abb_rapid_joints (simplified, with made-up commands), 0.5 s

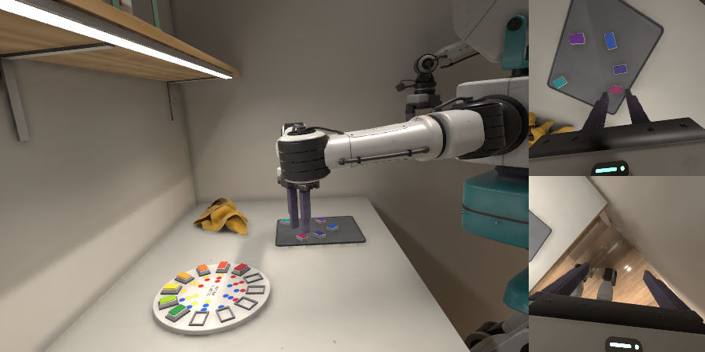R joints 152 26 -140 106 -39 71 -134, 407 -170 997, 0 0 -100, 0 -100 0, 128. L joints 80 68 -80 105 -93 93 -52, 434 355 827, 0 0 -100, -100 -1 0, 39. Torso joints 269. Camera -257 863 1165, 84 -49 -21, -52 -85 -8
T_ROB_R: MoveAbsJ [152.1,26.5,-139.8,106.2,-39.5,71.4,-134.2], v10, fine, tool0;
T_ROB_R: g_MoveTo 128.0;
T_ROB_L: MoveAbsJ [80.4,67.6,-79.7,105.5,-93.2,92.5,-52.1], v10, fine, tool0;
T_ROB_L: g_MoveTo 39.3;
Set_torso [269.2];

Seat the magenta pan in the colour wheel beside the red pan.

T_ROB_L: MoveAbsJ [79.5,66.6,-80.2,105.4,-93.9,91.4,-52.6], v30, fine, tool0;
